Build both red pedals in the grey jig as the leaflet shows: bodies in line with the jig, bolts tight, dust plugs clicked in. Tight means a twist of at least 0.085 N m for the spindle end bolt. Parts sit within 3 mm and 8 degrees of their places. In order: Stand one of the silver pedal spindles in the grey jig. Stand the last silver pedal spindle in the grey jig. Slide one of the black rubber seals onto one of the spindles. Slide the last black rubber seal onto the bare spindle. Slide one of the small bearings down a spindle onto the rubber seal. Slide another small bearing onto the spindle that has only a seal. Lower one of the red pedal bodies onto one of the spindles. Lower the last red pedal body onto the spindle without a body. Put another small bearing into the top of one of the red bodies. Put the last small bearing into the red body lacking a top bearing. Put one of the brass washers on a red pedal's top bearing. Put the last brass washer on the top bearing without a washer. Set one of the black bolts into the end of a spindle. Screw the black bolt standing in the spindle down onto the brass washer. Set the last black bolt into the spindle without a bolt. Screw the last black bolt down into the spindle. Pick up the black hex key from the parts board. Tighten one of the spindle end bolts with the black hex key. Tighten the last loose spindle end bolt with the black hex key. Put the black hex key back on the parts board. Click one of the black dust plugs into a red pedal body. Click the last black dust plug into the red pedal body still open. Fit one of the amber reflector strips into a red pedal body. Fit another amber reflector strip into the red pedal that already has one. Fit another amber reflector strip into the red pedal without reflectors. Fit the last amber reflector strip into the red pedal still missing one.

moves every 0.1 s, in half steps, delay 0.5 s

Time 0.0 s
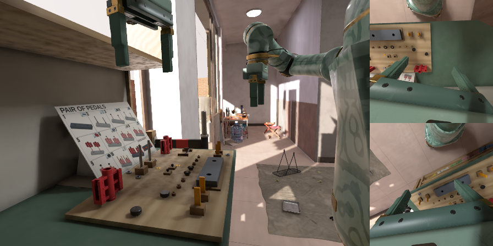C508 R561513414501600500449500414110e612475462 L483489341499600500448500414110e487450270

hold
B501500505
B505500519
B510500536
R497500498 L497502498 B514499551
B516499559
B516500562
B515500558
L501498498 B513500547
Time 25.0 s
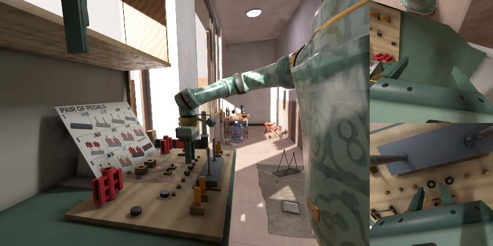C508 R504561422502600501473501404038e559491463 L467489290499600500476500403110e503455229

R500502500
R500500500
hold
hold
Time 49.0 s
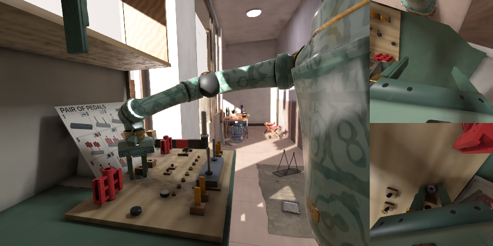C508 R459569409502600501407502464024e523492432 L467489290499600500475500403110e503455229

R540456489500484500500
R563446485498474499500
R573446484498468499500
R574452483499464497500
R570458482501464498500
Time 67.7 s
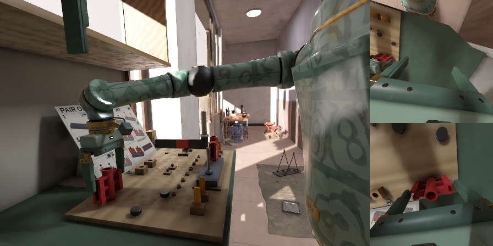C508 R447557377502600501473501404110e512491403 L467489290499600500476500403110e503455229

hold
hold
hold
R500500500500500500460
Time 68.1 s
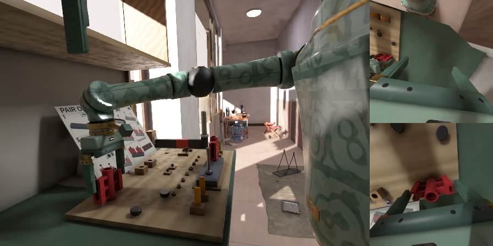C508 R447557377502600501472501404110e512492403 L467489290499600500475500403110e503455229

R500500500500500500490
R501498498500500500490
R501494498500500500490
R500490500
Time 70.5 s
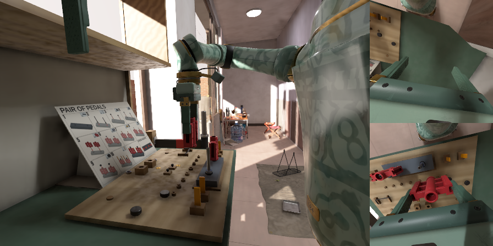C508 R507527392501600500476501403091e543465451 L467489290499600500475500403110e503455229

hold
hold
R503502499
R503510499
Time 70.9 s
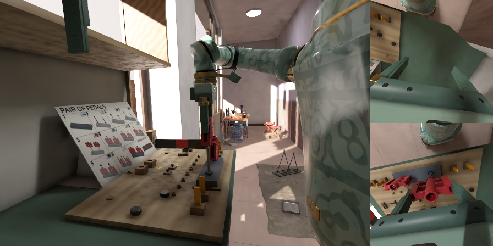C508 R517529395502600500476501403091e551465456 L467489290499600500476500403110e503455229

R502524501
R502542501
R500562500502500501500
R501574498
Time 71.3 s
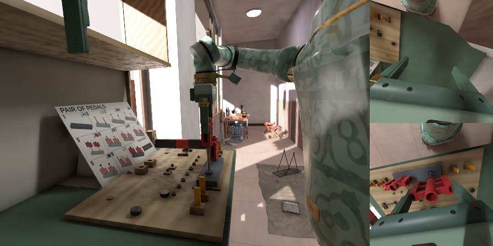C508 R517529395502600500476501403091e551466456 L467489290499600500475500403110e503455229

R501560498
R502538501
R502524501
R501516498
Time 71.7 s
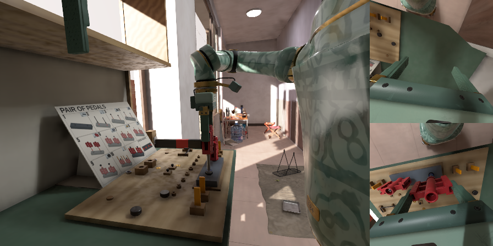C508 R517536395502600501476501403091e550469457 L467489290499600500475500403110e503455229

hold
hold
R502510501
hold
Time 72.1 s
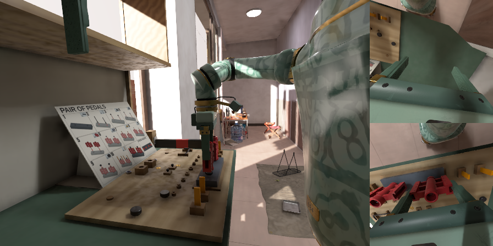C508 R517547395502600501477502403091e548476456 L467489290499600500475500403110e503455229

hold
R502506504
R500498507
R497490501
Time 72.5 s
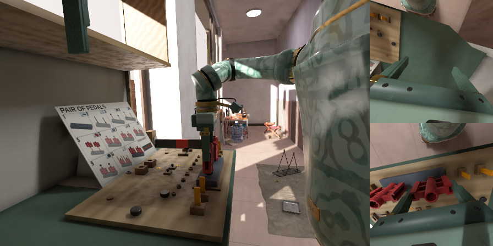C508 R517548395501600501476501403091e548477456 L467489290499600500475500403110e503455229

R494494494
R500498493
R508498495
R506498501
R501500506
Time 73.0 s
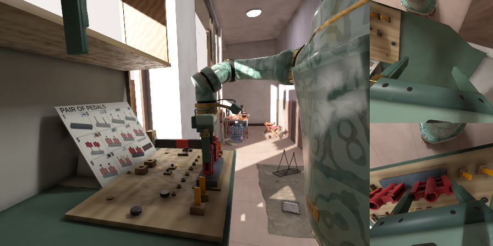C508 R517549395502600501476501403091e548478457 L467489290499600500476500403110e503455229

R500504504
R498508499
hold
hold
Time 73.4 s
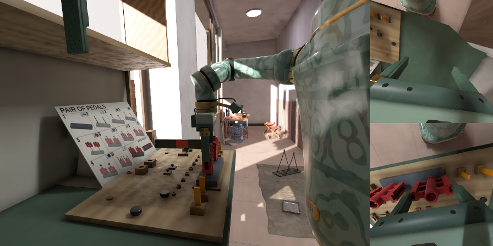C508 R517548394501600502477502403091e547477456 L467489290499600500475500403110e503455229

hold
R503500499500500500514
R501500498500500500513
hold
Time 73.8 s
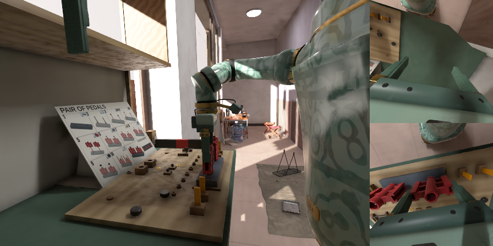C508 R517549395502600501476502403091e548478457 L467489290499600500475500403110e503455229

hold
R502494501
R502486501
R500474500
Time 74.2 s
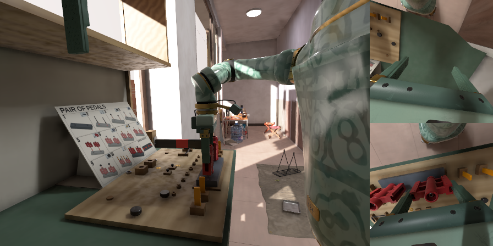C508 R517549395501600501476502403104e548478456 L467489290499600500475500403110e503455229

R500460500
R492460509
R476470530
R458486552
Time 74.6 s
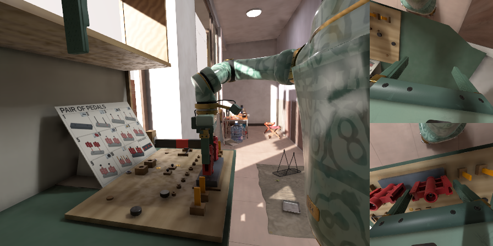C508 R517549395502600501476502403104e548478456 L467489290499600500475500403110e503455229

R440500569500502500500
R431510580
R429516583500502500500
R429520583
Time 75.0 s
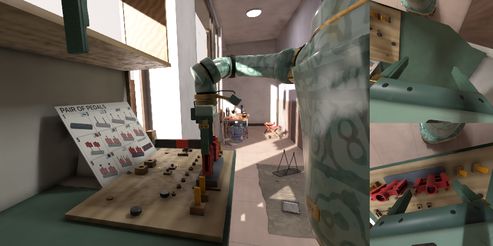C508 R516542396501600501476502403104e549473457 L467489290499600500475500403110e503455229

R432522582502502501500
R432524582
R430526581501502503500
R431530580501502503500
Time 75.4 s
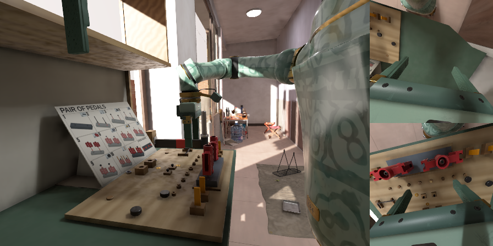C508 R504541409502600500476501403104e553475459 L467489290499600500475500403110e503455229

R431534580
R433536576503502502500
R439540571
R453540553501502503500
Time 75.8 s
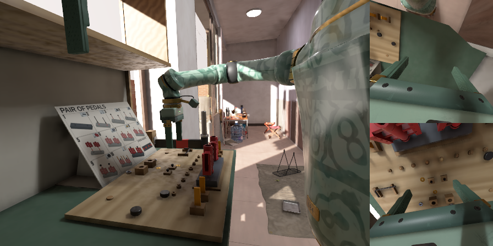C508 R491545425503600500475501403104e551480459 L467489290499600500475500403110e503455229

R475538529
R490526513
R496512502
hold
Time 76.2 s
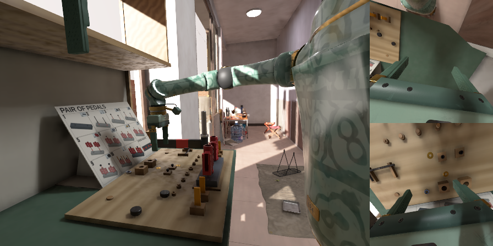C508 R474553444503600500473501404104e543486454 L467489290499600500476500403110e503455229

R501500498502500501500
hold
hold
R500498500500500500460
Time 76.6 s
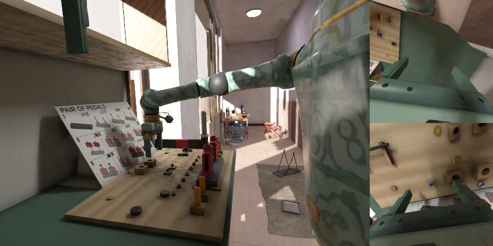C508 R467561452502600499473500404104e537492448 L467489290499600500475500403110e503455229

R500498500500500500460
R500498500500500500460
R501498498500500500460
R501498498500500500468
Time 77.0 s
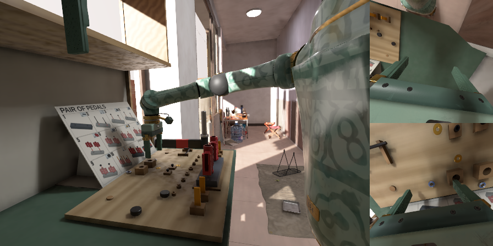C508 R467561452502600500473501404104e537492448 L467489290499600500475500403110e503455229

hold
R502500501
hold
R502506501
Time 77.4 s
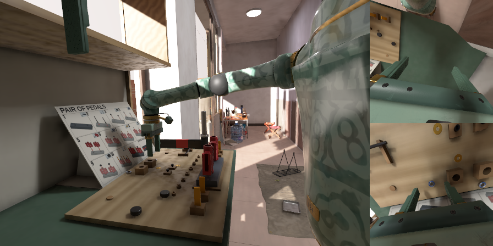C508 R467561452502600500473501404064e537492448 L467489290499600500475500403110e503455229

R500520500
R498530499
R501530498
R501522498
hold
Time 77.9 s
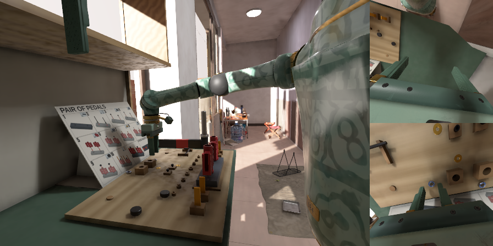C508 R467561452502600500473501404032e537492448 L467489290499600500475500403110e503455229

R500500500
hold
hold
R500498500500500500468
